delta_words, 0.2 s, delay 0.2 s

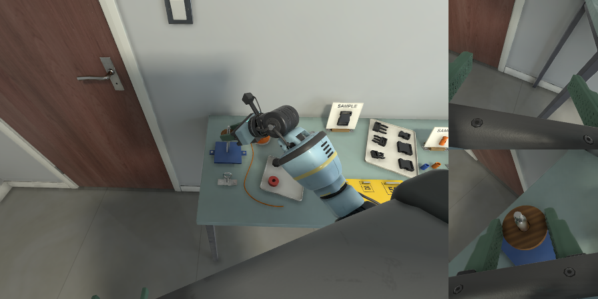R 17 480 471, -61 65 45, 59 0 80, 48. L -249 589 27, -9 29 95, 99 -9 12, 110. Base. Head -20 50. Camera 1325, 0 77 64, 100 0 0

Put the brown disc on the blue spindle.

R down 77 tipaway 0 close 10 L right 0 B500500500
